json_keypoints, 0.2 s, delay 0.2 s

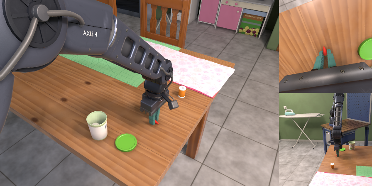R 633 652 14, 0 0 -100, -74 -67 0, 13. Camera 473 86 620, 14 76 -63, 98 -19 0
{"arm": {"points": [633.9, 651.9, 133.9, 645.8, 662.7, 13.8, 621.2, 640.5, 13.9]}}

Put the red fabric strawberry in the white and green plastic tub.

{"arm": {"points": [624.5, 650.8, 182.6, 635.1, 660.6, 62.5, 613.1, 640.8, 62.6]}}
